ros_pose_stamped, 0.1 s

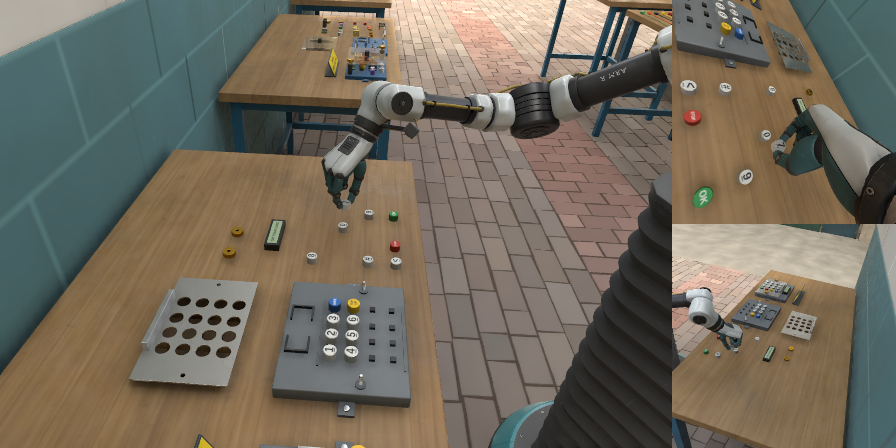R 503 -524 57, 0 0 -100, 96 27 0, 6, tips 15 33 124, 15 64 125, 7 44 68, -10 40 60, -21 40 55. Base. Camera 914 244 608, -37 -73 -58, -90 44 2
pose: {position: {x: 0.5033, y: -0.5243, z: 0.0572}, orientation: {x: 0.606, y: 0.796, z: 0.000, w: 0.002}}
gripper: {position: 0.0057}
thumb: {thumb_x: 0.0152, thumb_y: 0.0332, thumb_z: 0.1238}
index: {index_x: 0.0151, index_y: 0.0637, index_z: 0.1250}
middle: {middle_x: 0.0067, middle_y: 0.0441, middle_z: 0.0680}
ring: {ring_x: -0.0095, ring_y: 0.0402, ring_z: 0.0601}
little: {little_x: -0.0208, little_y: 0.0396, little_z: 0.0546}
base: {forward: 0.0000, left: 0.0000, turn_left: 0.000}

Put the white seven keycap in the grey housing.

pose: {position: {x: 0.5216, y: -0.4777, z: 0.0708}, orientation: {x: 0.606, y: 0.796, z: 0.001, w: 0.001}}
gripper: {position: 0.0000}
thumb: {thumb_x: 0.0159, thumb_y: 0.0430, thumb_z: 0.1207}
index: {index_x: 0.0164, index_y: 0.0536, index_z: 0.1223}
middle: {middle_x: 0.0067, middle_y: 0.0441, middle_z: 0.0654}
ring: {ring_x: -0.0095, ring_y: 0.0402, ring_z: 0.0575}
little: {little_x: -0.0206, little_y: 0.0395, little_z: 0.0535}
base: {forward: 0.0000, left: 0.0001, turn_left: 0.000}
